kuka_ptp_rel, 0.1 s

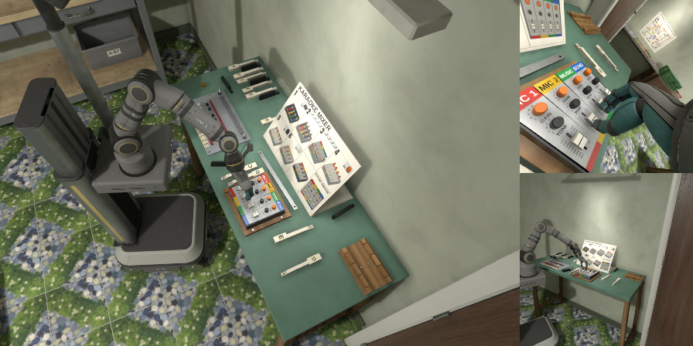R joints -18 23 -36 108 -30 33 77, 488 -179 86, 0 0 -100, 38 -92 0, 22, tips 13 23 104, 20 57 105, 5 58 105. Torso joints 502. Base. Camera 497 -791 1247, 3 51 -86, 100 -5 1

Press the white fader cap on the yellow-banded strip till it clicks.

GRIP(25.9)
